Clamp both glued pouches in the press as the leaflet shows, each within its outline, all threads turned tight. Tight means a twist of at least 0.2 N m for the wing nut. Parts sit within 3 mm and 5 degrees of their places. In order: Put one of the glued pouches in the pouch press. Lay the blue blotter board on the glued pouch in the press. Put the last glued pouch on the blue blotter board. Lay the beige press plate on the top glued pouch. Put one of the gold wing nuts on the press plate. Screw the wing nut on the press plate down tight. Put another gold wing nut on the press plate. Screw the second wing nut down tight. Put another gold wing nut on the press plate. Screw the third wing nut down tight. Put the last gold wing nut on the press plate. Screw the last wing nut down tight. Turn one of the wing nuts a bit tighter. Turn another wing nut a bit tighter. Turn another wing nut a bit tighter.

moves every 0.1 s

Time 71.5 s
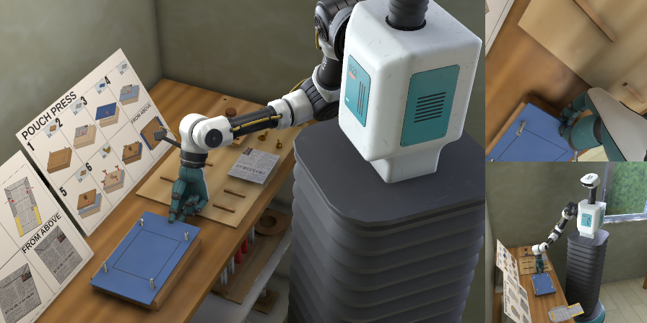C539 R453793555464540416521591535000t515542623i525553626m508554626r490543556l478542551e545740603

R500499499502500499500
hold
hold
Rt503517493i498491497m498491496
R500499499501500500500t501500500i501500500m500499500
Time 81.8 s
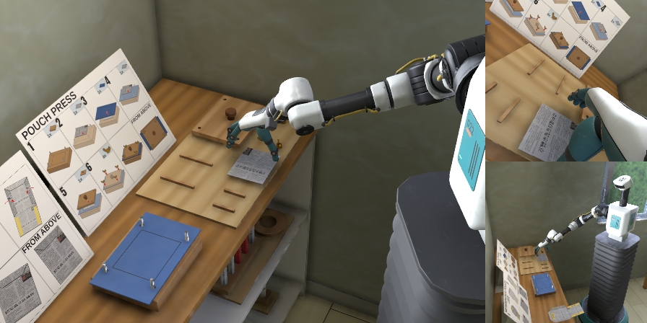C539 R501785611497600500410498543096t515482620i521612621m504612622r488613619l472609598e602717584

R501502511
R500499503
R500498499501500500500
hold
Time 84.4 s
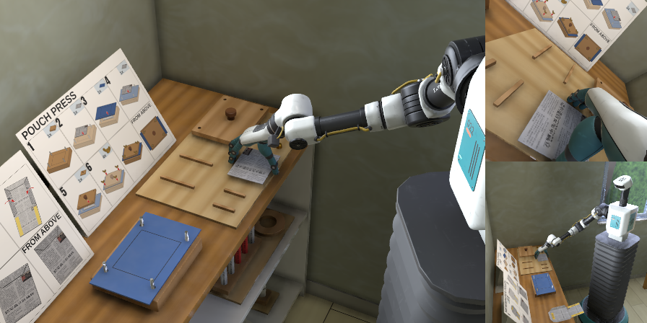C539 R502799613497600501409497541096t515487622i521605624m504605624r488605621l472604602e598726576

Rt500511503m500490502l500491506
Rt500501500m500499500r500494500l500499501
Ri500496501r500499500l500496502
Rr500499500
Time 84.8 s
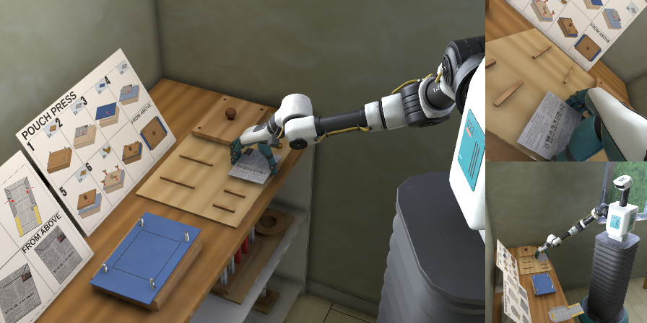C539 R502799613497600501409497541096t515487622i521600625m504602625r488600621l472597606e598726576

Rm500499501r500499500
hold
hold
R500492499
R500484499
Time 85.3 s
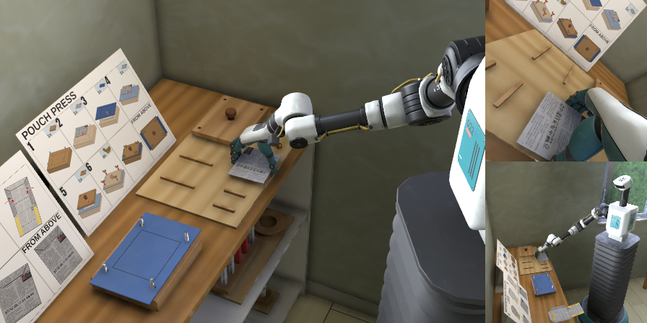C539 R502797613497600501409497541096t515487622i521600625m504601626r488599621l472596607e598726576

R500476500
R500472499
R501470499
R500473499
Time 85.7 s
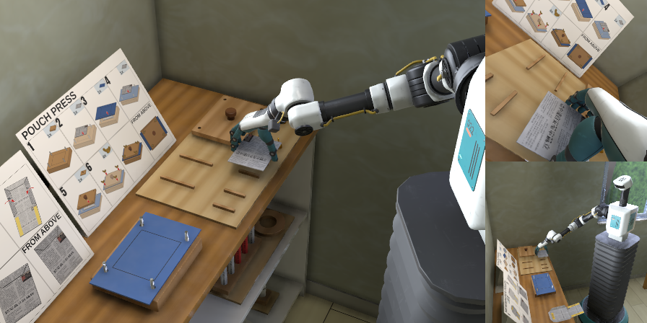C539 R502786613497600502409497541096t515487622i521600625m504601626r488599621l472596607e601718583

R500483499
hold
hold
hold
R491497491500501501500
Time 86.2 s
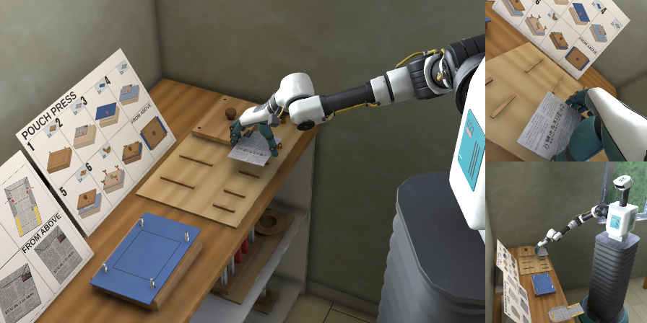C539 R502784613497600501409497541096t515487622i521600625m504601626r488599621l472596607e602714586

R481496482
R471495473
R465493467
R463490464500499501500
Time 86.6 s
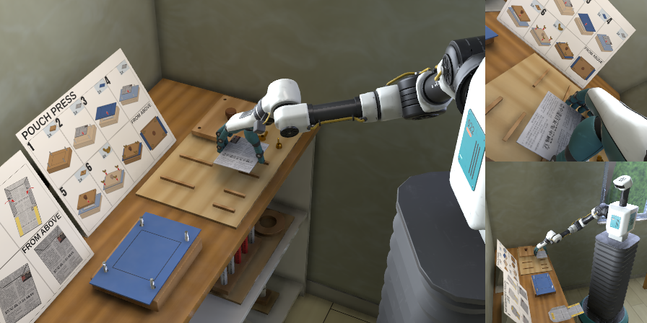C539 R491782603497600501409496542096t515487622i521600625m504601626r488599621l472596607e594725577

R463488463
R465486462499499501500
R466485461
R467485461499499500500
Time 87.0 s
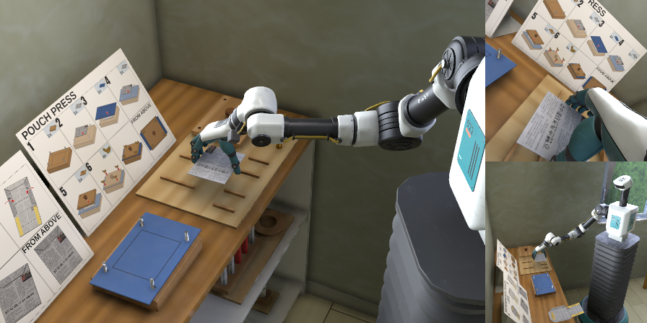C539 R476777587495600500409496541096t515487622i521600625m504601626r488599621l472596607e580734562

R467486461498499500500
R467487460
R468490459499501499500
R469494458
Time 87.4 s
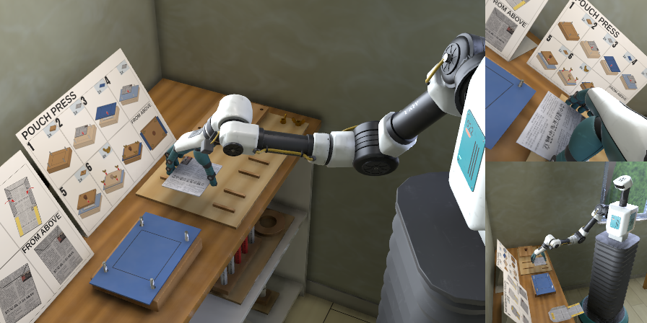C539 R463773571496600498409497541096t515487622i521600625m504601626r488599621l472596607e565736546

R469496457501501499500
R470498456502501498500
R471498454503500498500
R474500453503499499500
